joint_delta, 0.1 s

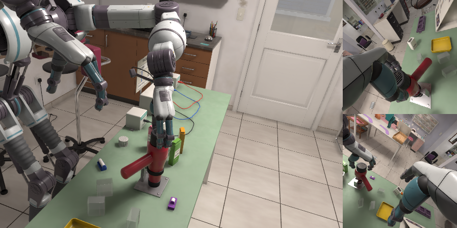R joints 34 99 15 127 88 -74 40, 557 -414 436, 0 0 -100, 100 0 0, 119, tips 21 -14 152, 30 130 154, 6 130 155. L joints 125 19 -103 98 78 -46 32, 709 -187 224, 1 1 -100, -58 81 0, 69, tips 22 -13 153, 30 -102 155, 6 -103 154. Torso joints 457. Camera 938 -929 740, -22 85 -48, 94 31 11

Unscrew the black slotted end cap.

R498502500500500502500500 L461509543457640505225501t500500500i500500500m500500500
